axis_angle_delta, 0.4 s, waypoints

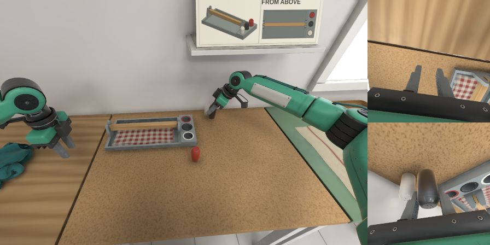R 749 -192 89, 24 43 -87, -88 48 -1, 37. L 485 351 152, 0 0 -100, 100 -1 0, 30. Base. Head -5 42. Camera 139 -6 559, 74 -6 -67, -8 -100 0

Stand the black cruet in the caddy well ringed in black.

right position: -5.1 11.1 1.2; rotation: 0.01 0.02 1.00 23.3; gripper: 2.8
left position: 0.0 0.0 0.0; rotation: -0.97 -0.24 0.05 0.1
base: 0.0 0.0 0.0
head: -0.2 0.0
